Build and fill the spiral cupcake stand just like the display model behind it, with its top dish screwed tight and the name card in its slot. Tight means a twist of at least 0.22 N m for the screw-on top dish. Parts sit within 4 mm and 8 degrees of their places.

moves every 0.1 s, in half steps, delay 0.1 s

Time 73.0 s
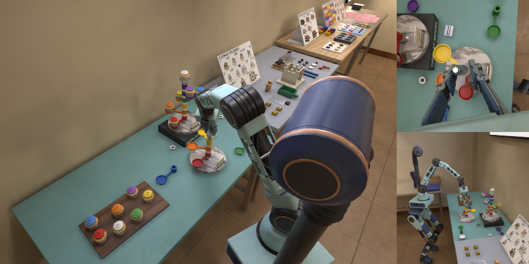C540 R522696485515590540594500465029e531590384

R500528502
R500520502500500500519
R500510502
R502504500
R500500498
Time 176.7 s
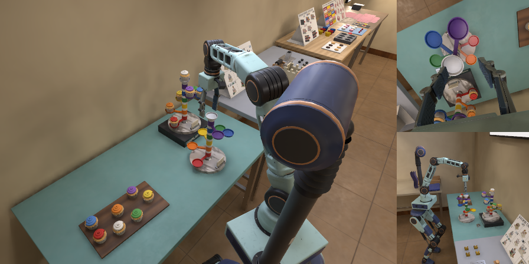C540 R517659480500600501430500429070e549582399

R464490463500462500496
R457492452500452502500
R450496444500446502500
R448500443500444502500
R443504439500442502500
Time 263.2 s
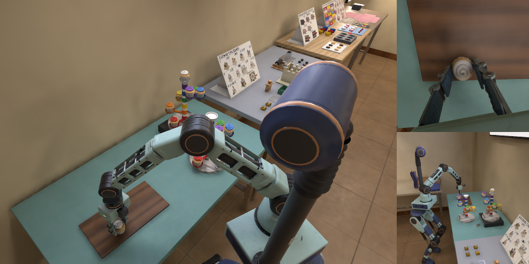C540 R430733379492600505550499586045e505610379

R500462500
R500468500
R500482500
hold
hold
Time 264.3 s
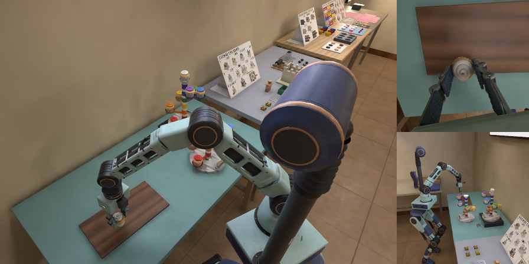C540 R432722381492600506550499586045e510604380

R549444560
R554440567
R556438571
R559438573500500498500
R559438573
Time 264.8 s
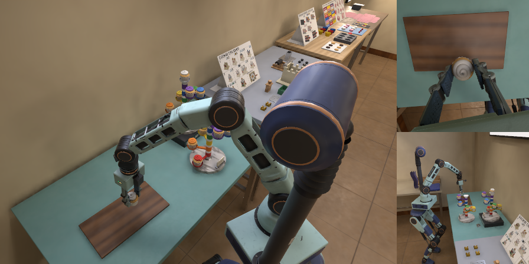C540 R445707397492600505550500586045e525592386

R559440573
R557440573
R559440575
R559440575
R559442573
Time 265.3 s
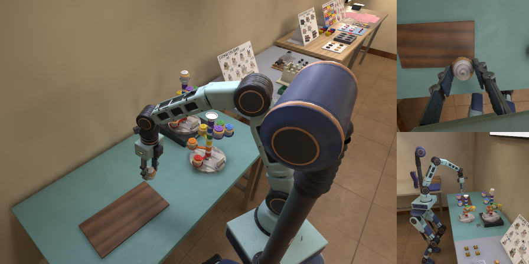C540 R461690417492600505550500586045e541583390

R556442571
R556442571
R559440573
R561442572
R561442572
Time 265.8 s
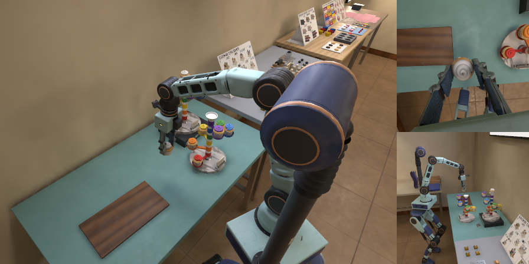C540 R477674437492600505550500586045e553578390

R561440572
R562442570
R562444570
R566446569
R570452569
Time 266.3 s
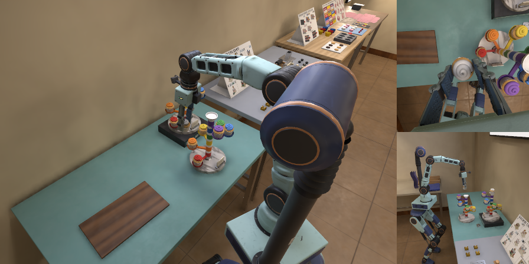C540 R494658456492600504550500586045e559577391

R572464569
R573478573
R571494575
R569510571
R554526555
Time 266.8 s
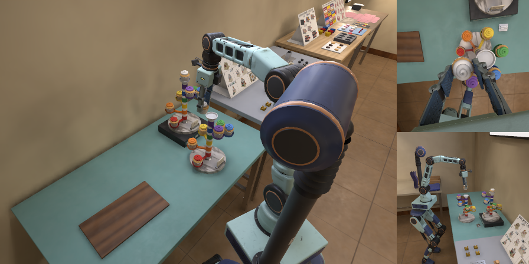C540 R513650476493600504550500586045e562578397

R538536539
R519536522
R509530509
R502514502
R500504500
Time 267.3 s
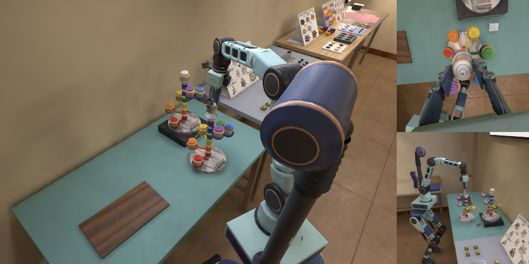C540 R522658485493600504550500586045e562580403

hold
hold
R500508500
R500518500
R500520500
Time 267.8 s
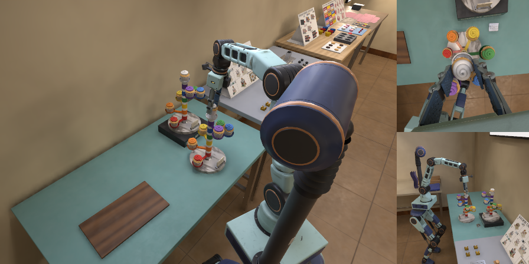C540 R522660485493600505550500586045e562580403

R500516500
R500512500
R500510500500500500521
R500506500
R500504500
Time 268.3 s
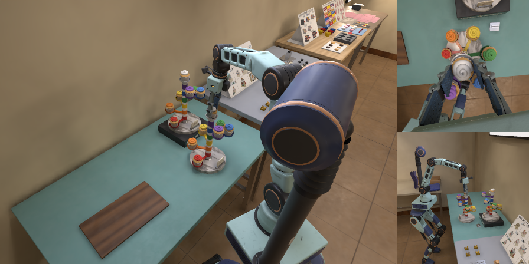C540 R522664485493600504550500586045e562581404

hold
hold
hold
hold
hold
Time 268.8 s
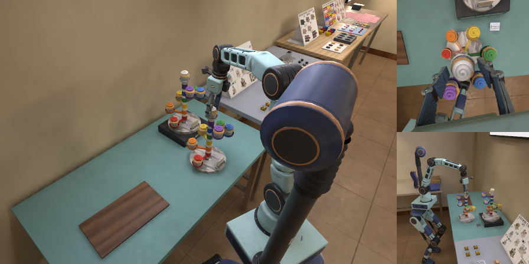C540 R522664485493600505550500586066e562581404

R500486498
R502470498
R501452496
R499442494
R486434488500500498500
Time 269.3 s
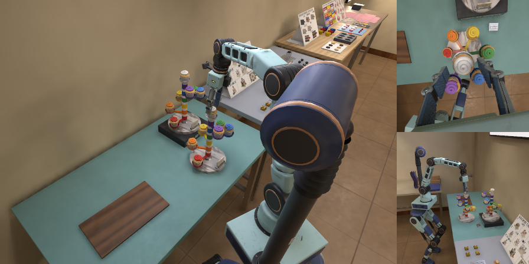C540 R522656485493600505551500586066e562580402

R473432480498500498500
R456444472
R447462469500500500500
R448476473
R458482478500500502500
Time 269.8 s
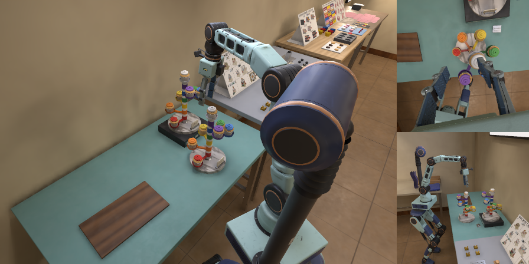C540 R512642478494600505551499586066e561580400

R468488484
R476490487
R489494493
R498498498
hold
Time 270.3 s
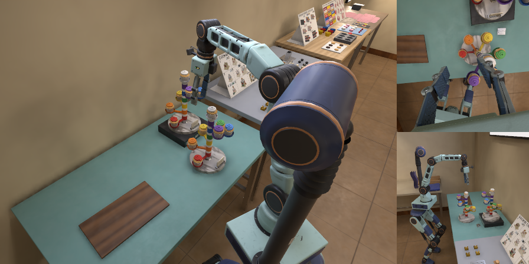C540 R506639475493600505551500586066e559580399

hold
hold
hold
hold
hold
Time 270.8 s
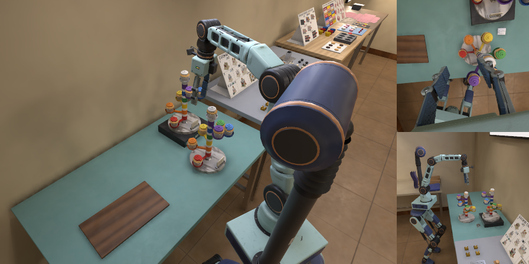C540 R506639475493600505551500586066e559580399

hold
hold
hold
hold
hold
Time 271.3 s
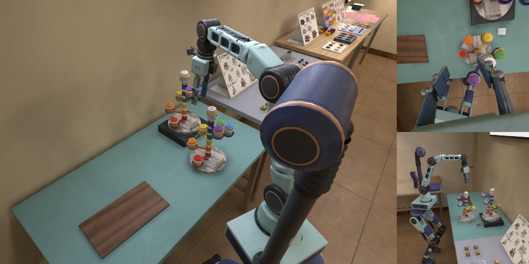C540 R506639475493600505551500586066e559580399

done
